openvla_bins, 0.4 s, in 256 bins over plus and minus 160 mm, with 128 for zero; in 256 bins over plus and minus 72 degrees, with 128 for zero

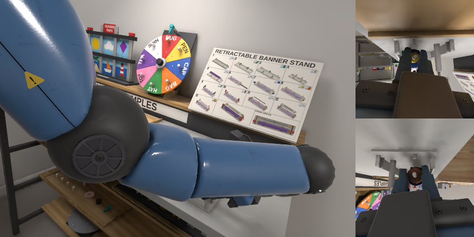R 71 165 489, -62 37 69, -58 38 -72, 26. L -214 66 663, 59 80 -5, 57 -38 73, 16. Base. Camera 1258, 15 -94 -32

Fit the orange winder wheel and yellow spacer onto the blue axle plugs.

133 130 125 128 128 128 98 123 127 131 128 128 128 69 128 128 128
